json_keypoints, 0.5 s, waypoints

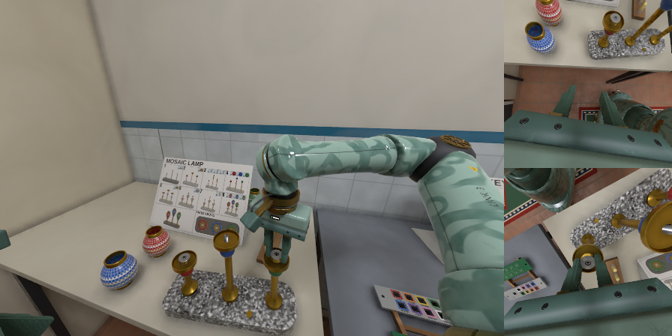R 396 -262 185, 0 0 -100, 90 45 0, 24. L 484 97 180, 23 -45 -86, -89 -46 0, 45. Base. Head -36 20. Camera 201 -55 482, 76 -55 -34, -59 -81 0
{"right": {"points": [395.5, -261.9, 304.5, 375.8, -272.3, 184.6, 415.3, -252.6, 184.5]}, "left": {"points": [456.3, 151.3, 283.4, 454.9, 82.4, 179.9, 512.6, 112.2, 179.6]}, "base": [0.0, 0.0, 0.000], "head": [-0.628, 0.350]}

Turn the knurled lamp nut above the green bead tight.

{"right": {"points": [394.9, -261.6, 304.3, 368.7, -275.1, 184.4, 420.8, -249.2, 184.2]}, "left": {"points": [456.0, 151.3, 283.6, 454.7, 82.5, 180.1, 512.3, 112.3, 179.9]}, "head": [-0.626, 0.351]}
